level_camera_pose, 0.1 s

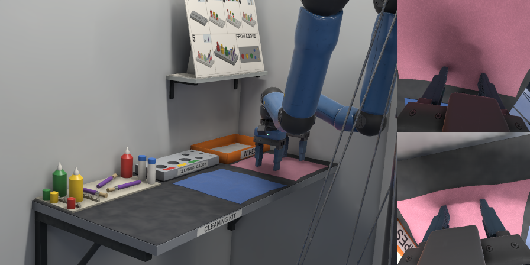R 360 495 2009, 1 100 0, 81 -1 -59, 58. L 252 495 1866, 0 100 0, 81 0 -59, 58. Base. Camera 517, 1 21 98, 100 -5 0
R590624752501600500581499441058 L563624716500600500581500441058 B500500500

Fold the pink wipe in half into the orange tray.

R590625752500600500580500440058 L563625716500600500581500441058
